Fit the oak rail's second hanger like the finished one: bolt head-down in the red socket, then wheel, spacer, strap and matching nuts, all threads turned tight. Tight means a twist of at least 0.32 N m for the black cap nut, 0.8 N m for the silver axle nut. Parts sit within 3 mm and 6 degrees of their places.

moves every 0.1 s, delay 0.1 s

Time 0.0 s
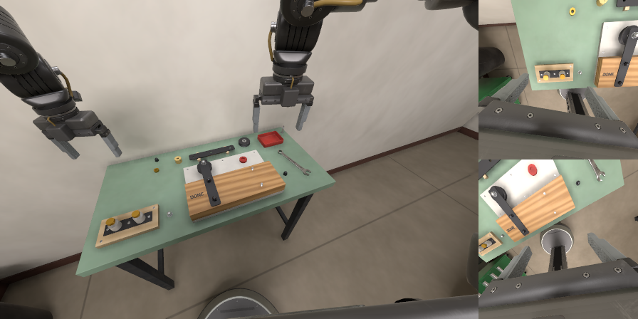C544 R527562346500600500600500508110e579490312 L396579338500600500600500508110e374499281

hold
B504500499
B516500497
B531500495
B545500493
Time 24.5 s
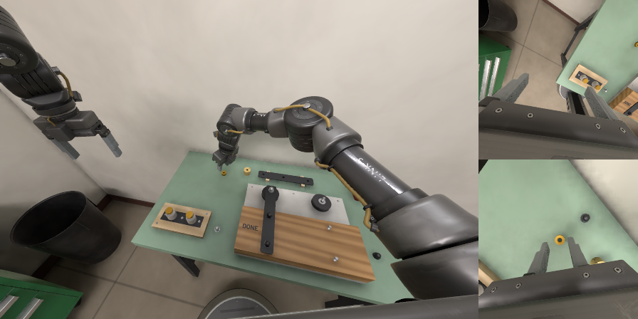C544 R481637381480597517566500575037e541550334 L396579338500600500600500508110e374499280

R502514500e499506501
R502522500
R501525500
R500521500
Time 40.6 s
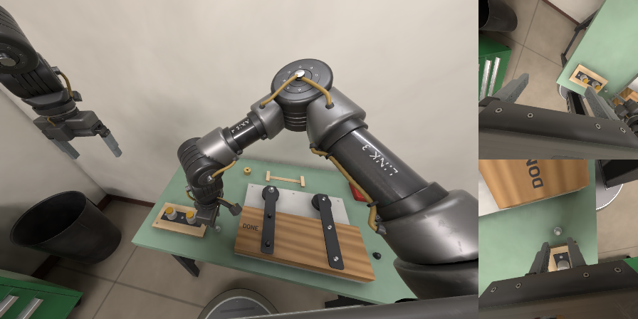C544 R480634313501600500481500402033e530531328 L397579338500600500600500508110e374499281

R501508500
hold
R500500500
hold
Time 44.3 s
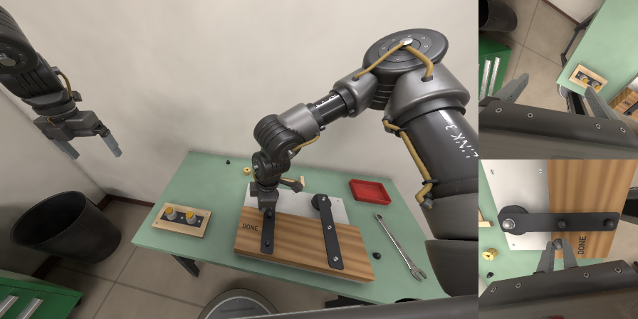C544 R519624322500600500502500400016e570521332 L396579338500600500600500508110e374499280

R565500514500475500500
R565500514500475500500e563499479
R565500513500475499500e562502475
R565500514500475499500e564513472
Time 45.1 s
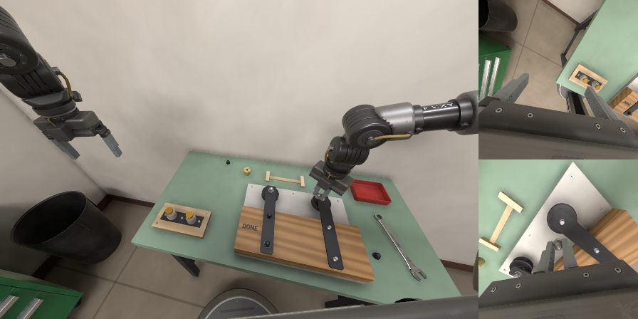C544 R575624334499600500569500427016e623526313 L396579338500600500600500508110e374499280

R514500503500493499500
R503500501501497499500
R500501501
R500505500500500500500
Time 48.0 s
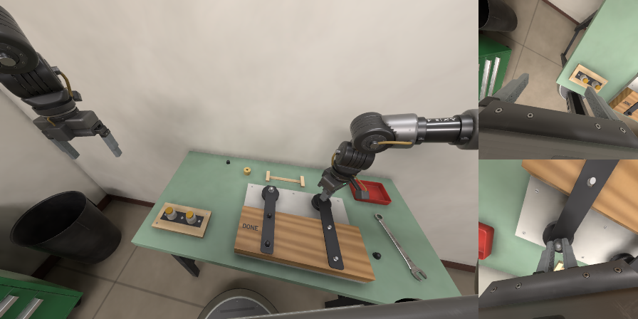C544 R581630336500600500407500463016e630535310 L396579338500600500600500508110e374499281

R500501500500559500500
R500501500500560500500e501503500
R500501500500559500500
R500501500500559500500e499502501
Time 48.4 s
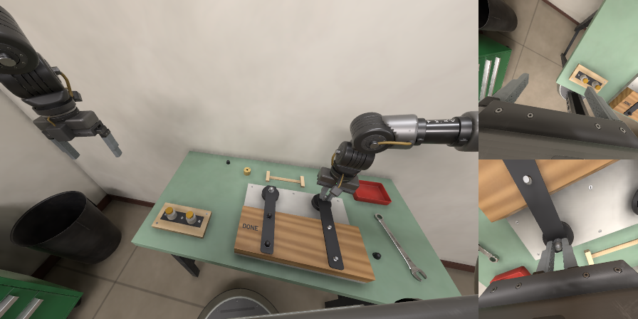C544 R581631336500600500407500537016e630537310 L396579338500600500600500508110e374499281

R500501500500559500500
R500501500500560500500e500500500
R500501500500559500500
R500501500500559500500
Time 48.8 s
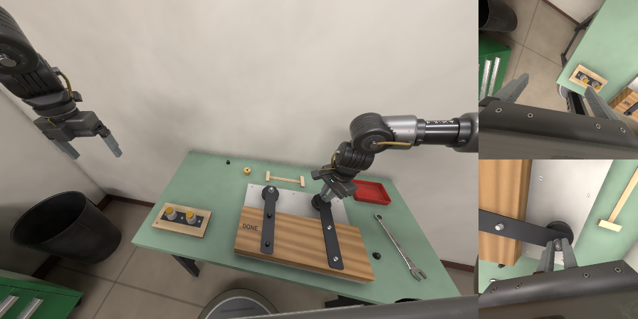C544 R581631336500600500468500595016e630538310 L396579338500600500600500508110e374499281

R500501500500560500500
R500501500500560500500e502503500
R500501500500560501500
R500501500500560501500e501500499
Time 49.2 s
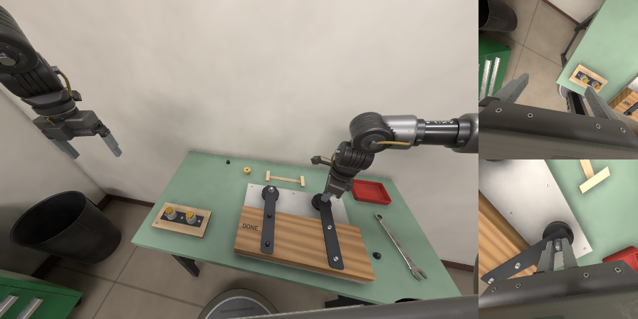C544 R581631336500600500560499580016e631539310 L396579338500600500600500508110e374499281

R500501500500559500500
R500501500500555500500
R500501500500536500500
hold
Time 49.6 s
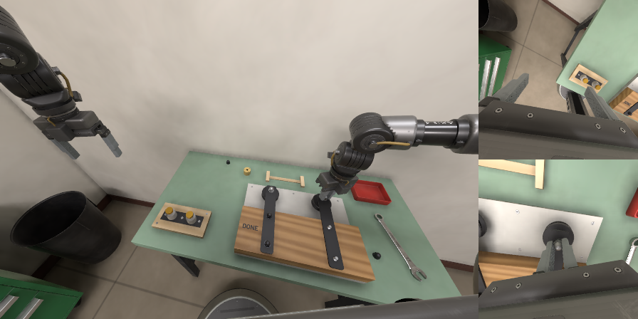C544 R581631336500600500600500509016e631540310 L396579338500600500600500508110e374499281

hold
R500501499500500500500
hold
hold
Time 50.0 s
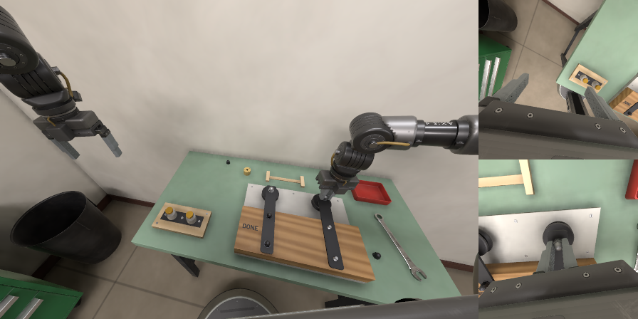C544 R581631336500600501600500496016e631540310 L396579338500600500600500508110e374499281

R500501500499500501511
hold
hold
R500501499500499500500
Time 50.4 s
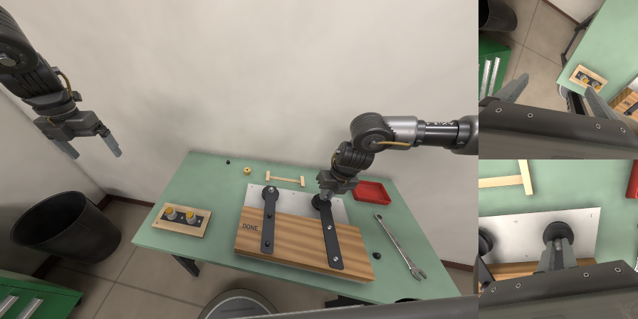C544 R581631336500600500600500495016e631540309 L396579338500600500600500508110e374499281

hold
hold
hold
hold
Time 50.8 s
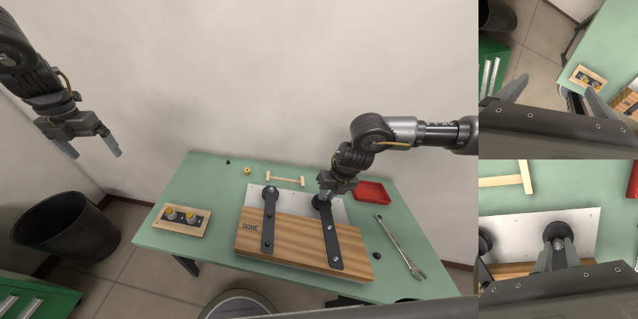C544 R581631336500600500600500496027e631540309 L396579338500600500600500508110e374499281

R499499500500496500500
R499499500500476500500
R500500500500453500500e498496501
R500500500500442500500
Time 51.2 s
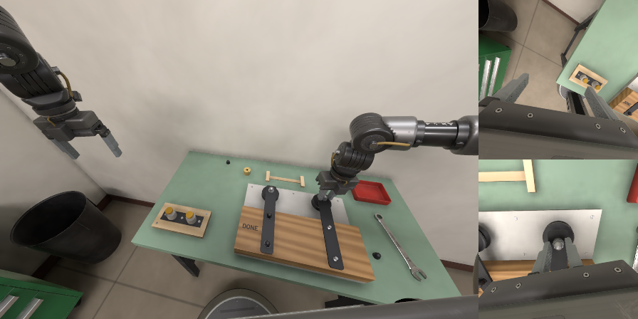C544 R581631336500600500600500509027e631540309 L396579338500600500600500508110e374499281

R500500500500440500500
R500500500500439500500
R500500500500440500500e500497500
R500500500500440500500
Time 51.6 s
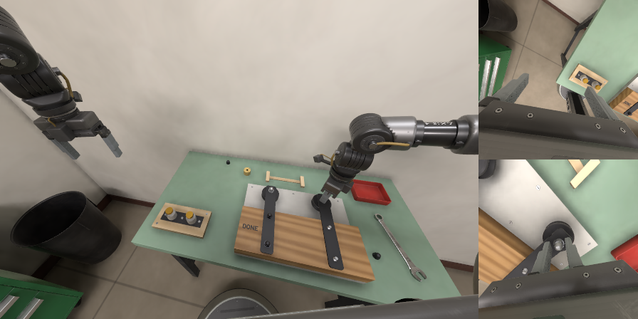C544 R581631336500600500567500575027e631540310 L396579338500600500600500508110e374499281

R500499500500439500500e499494500
R500499500500440500500
R500499500500439500500
R501500500500440500500e500498500
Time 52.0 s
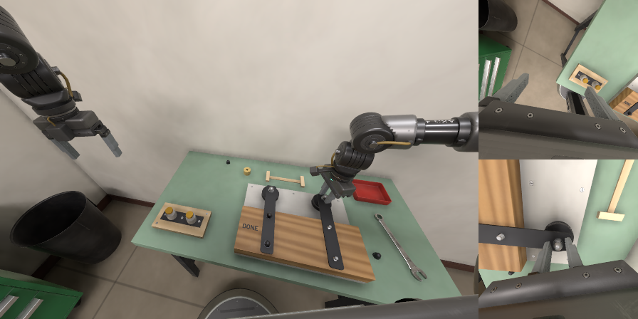C544 R581631336500600500475500597027e630538310 L396579338500600500600500508110e374499280

R501500500500439500500
R500500500500439500500e500495500
R499500500500440500500
R500500500500440500500
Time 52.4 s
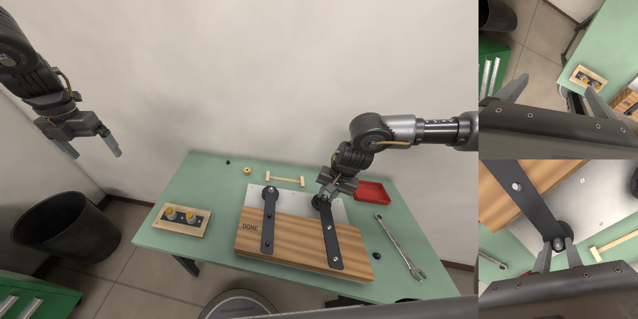C544 R581631336500600500415500553027e630537310 L396579338500600500600500508110e374499281

R500500500500440500500e500497500
R500500500500440501500
R500499500500440501500e500496499
R501500499500440500500
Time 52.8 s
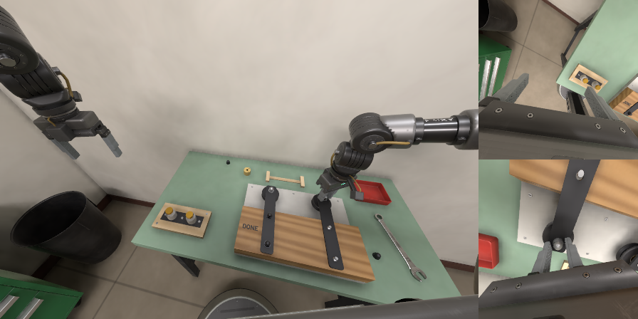C544 R581631336500600500409500459027e629536310 L396579338500600500600500508110e374499281

R500500499500439500500e499495500
R500500500500439500500
R500499500500439500500
R500500500500440500500e499496500
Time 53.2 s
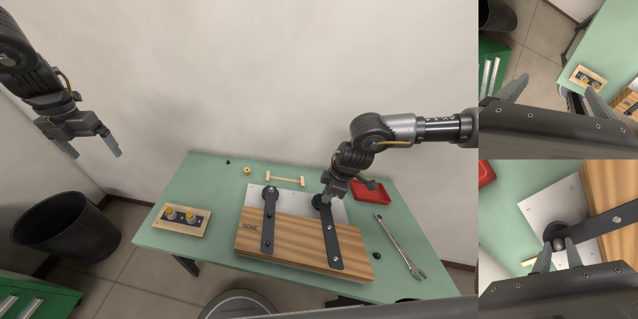C544 R581631336500600500473500404027e629534310 L396579338500600500600500508110e374499281

R500500500500443500482
R500500500500463500500
hold
hold
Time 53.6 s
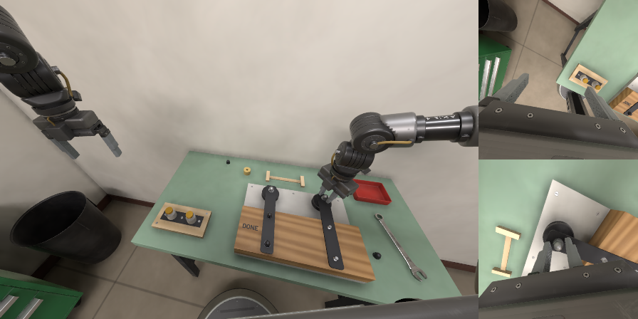C544 R581631336500600500545500411027e629533310 L396579338500600500600500508110e374499280

R500500500500500500500
hold
hold
hold
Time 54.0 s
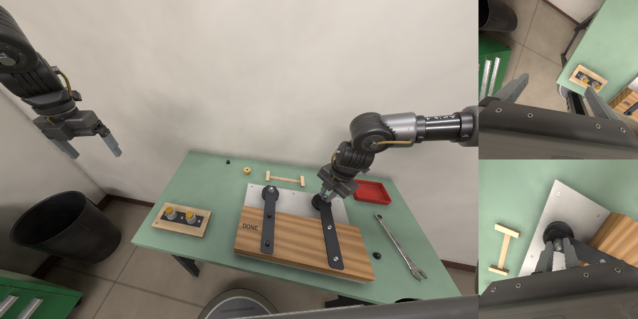C544 R581631336500600500547500412017e629533310 L396579338500600500600500508110e374499280

hold
hold
R500499499500504500500
R500499499500524500500
R500500500500547500500e501501500
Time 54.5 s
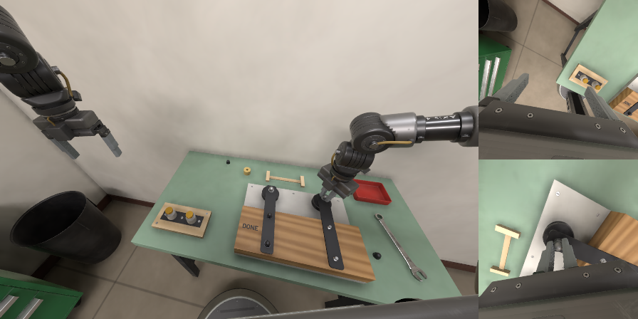C544 R581631336500600500542500409016e629533310 L396579338500600500600500508110e374499280

R500500500500559500500
R500500500500560500500
R500500500500561500500e502501499
R500500500500561500500
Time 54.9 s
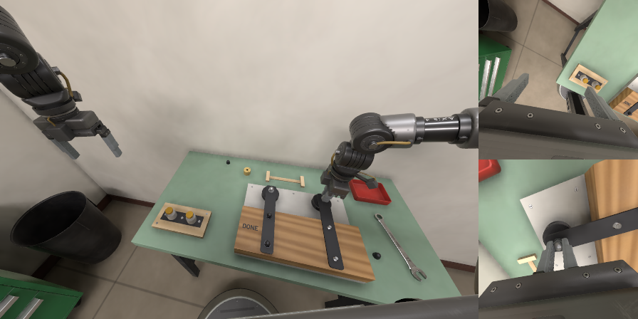C544 R581631336500600500461500408016e629535310 L396579338500600500600500508110e374499281

R500500500500560500500
R500500500501561500500
R500500500501562500500e500503500
R500500500500562500500
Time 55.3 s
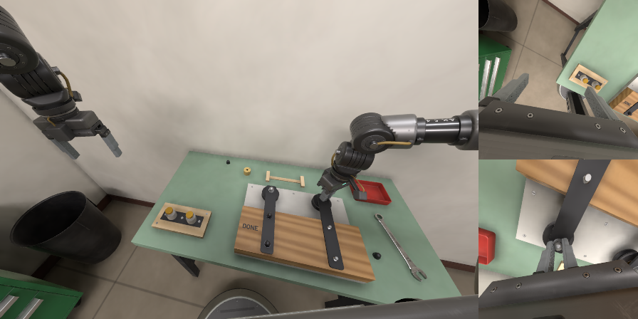C544 R581631336500600500404500471016e630536310 L396579338500600500600500508110e374499281

R500500500500561500500
R500500500500560500500e500502500
R500500500500561500500
R500500500500560499500
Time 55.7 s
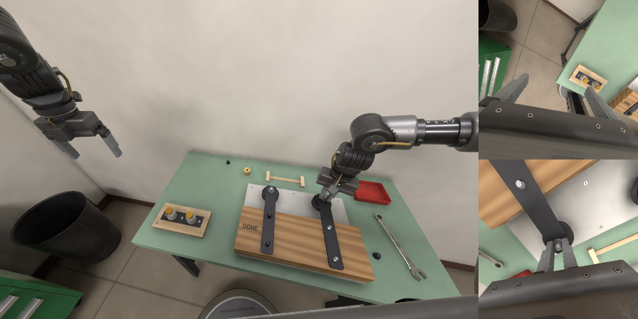C544 R581631336499600500417500556016e630537309 L396579338500600500600500508110e374499281

R500500500500560499500e500501501
R500500500500561500500
R501500500500561500500
R501500500500562500500e500503500
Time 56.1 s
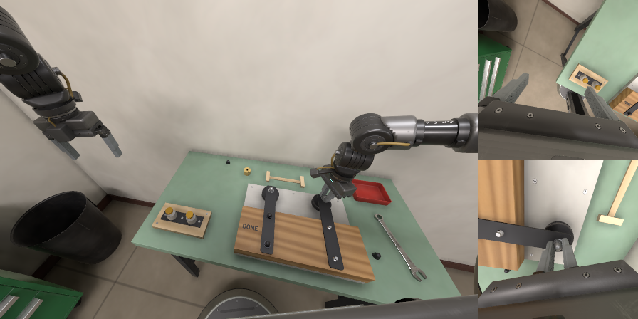C544 R581631336500600500479500598016e631538310 L396579338500600500600500508110e374499281

R501500500500561500500
R500500500500560500500
R500500500500561500500e498500501
R500500499499561500500
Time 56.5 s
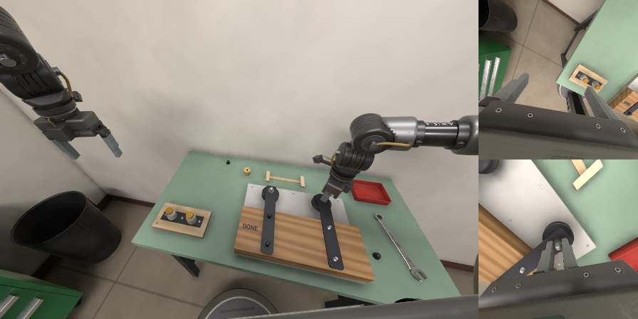C544 R581631336500600500570500571016e631540309 L396579338500600500600500508110e374499281

R500500499499561500500
R500500499500557500511
R500499499500536500500
R500499499500515500500
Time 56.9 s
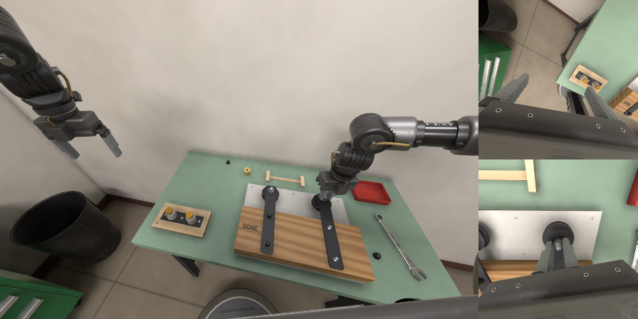C544 R581631336500600500600500504019e631541309 L396579338500600500600500508110e374499280

R500500500
R500500500500496500500
R500500500500475500500e499495500
R500500500500453500500
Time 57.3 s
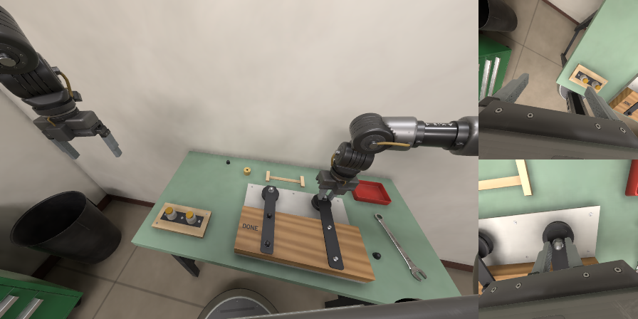C544 R581631336500600500600500493027e631541309 L396579338500600500600500508110e374499281

R500500500500442500500
R500500500499441500500
R500500500500440500500e498497501
R500500500500439500500
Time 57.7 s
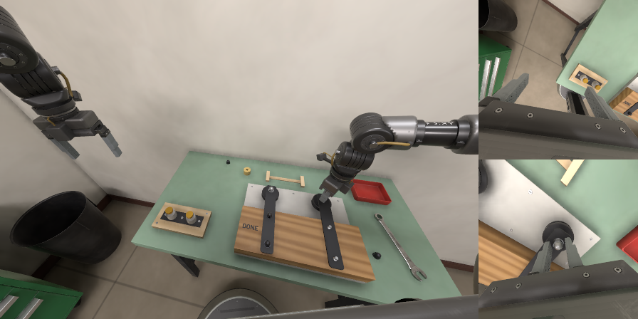C544 R581631336500600500571500571027e631540309 L396579338500600500600500508110e374499281

R500499500500440500500
R500500500500440500500e499495500
R500500500500440500500
R500500500500439500500
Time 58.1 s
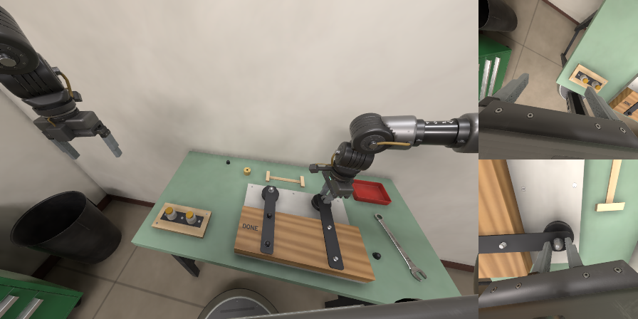C544 R581631336500600500491500600027e631538310 L396579338500600500600500508110e374499281

R500500500500440500500
R500500500500439500500e500495500
R500500500500440500500
R500499500500440500500
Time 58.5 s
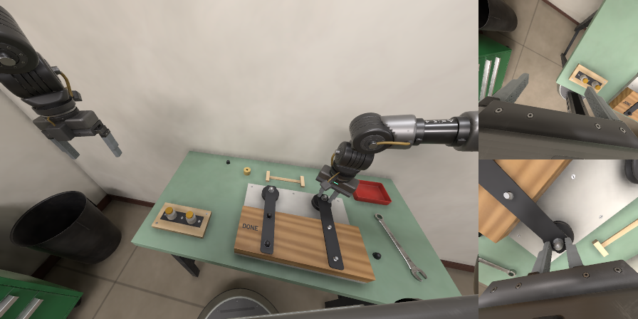C544 R581631336500600500418500557027e630537310 L396579338500600500600500508110e374499280

R500500499500439500500
R500500500500440500500e500497500
R500500500500440501500
R500499500500440501500e498496500
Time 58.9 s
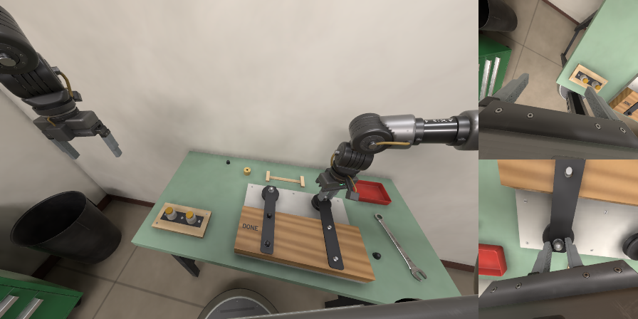C544 R581631336500600500404500473027e630536310 L396579338500600500600500508110e374499281

R500500499500440500500
R500500500500439500500
R500500500500440500500e499496500
R500499500500439500500
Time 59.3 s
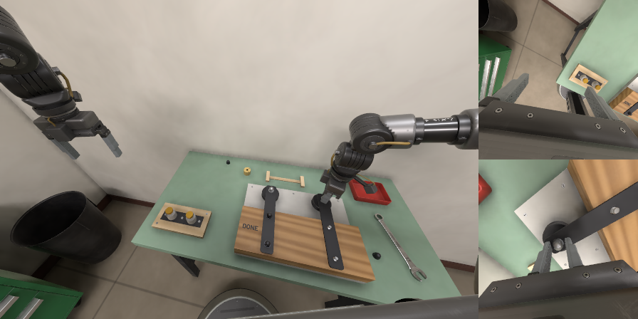C544 R581631336500600500458500409027e629535310 L396579338500600500600500508110e374499281

R500499500500440500500
R500500500500444500482e500497500
R500500500500464500500
hold
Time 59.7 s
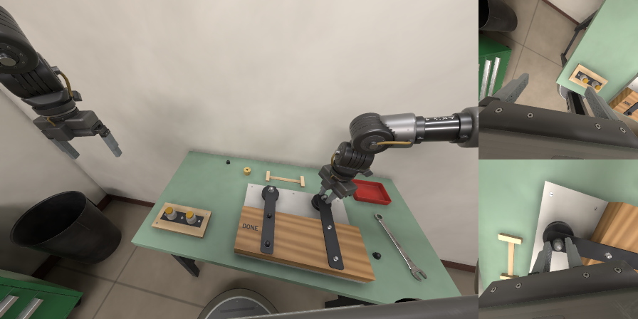C544 R581631336500600500537500407027e629534310 L396579338500600500600500508110e374499281

hold
hold
hold
hold
hold
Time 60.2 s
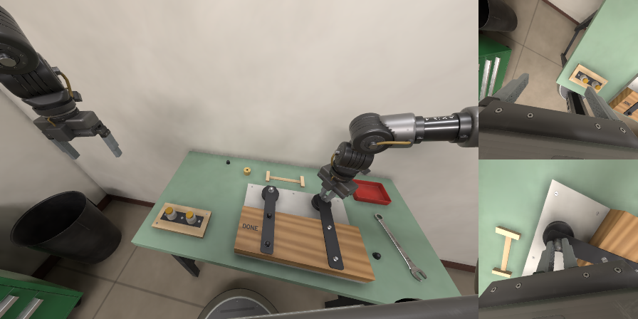C544 R581631336500600500542500409016e629533310 L396579338500600500600500508110e374499281

hold
hold
R499500500
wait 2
R499500500500524501500
R499500500500548501500e501501499
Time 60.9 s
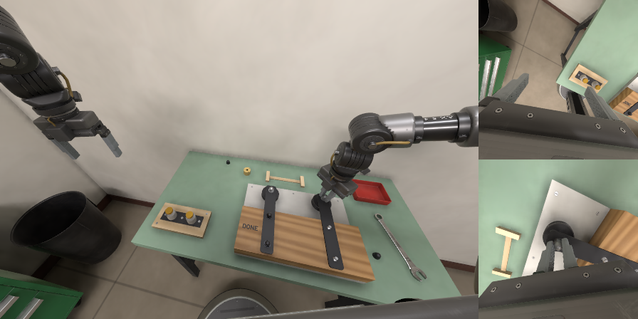C544 R581631336501600500539500408016e628533311 L396579338500600500600500508110e374499281

R500500500500560500500
R500500500500560500500
R500500500500560500500
R499500500501560500500e502502499
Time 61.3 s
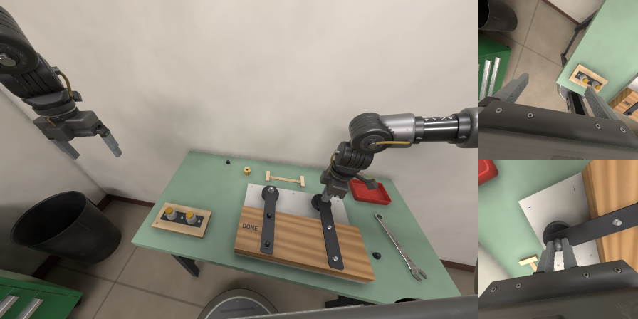C544 R581631336500600500467500406016e629534310 L396579338500600500600500508110e374499281

R499500500501561500500
R499500500500561500500
R499500500500560501500e502503499
R500500500500560501500
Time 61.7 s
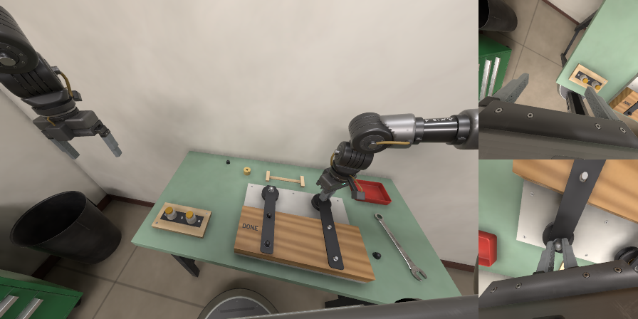C544 R581631336500600500407500464016e629536310 L396579338500600500600500508110e374499281

R499500500500560500500
R499500500500560500500e500502500
R499500500500560500500
R500500500500560500500
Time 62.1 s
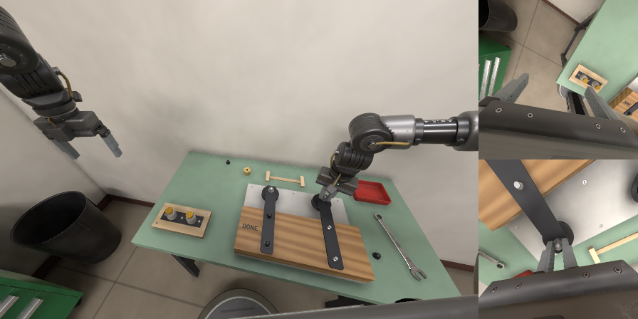C544 R581631336500600500413500549016e630537310 L396579338500600500600500508110e374499281

R500500500500560500500e502501499
R500500500500561500500
R500500500500561500500
R500500500500561500500
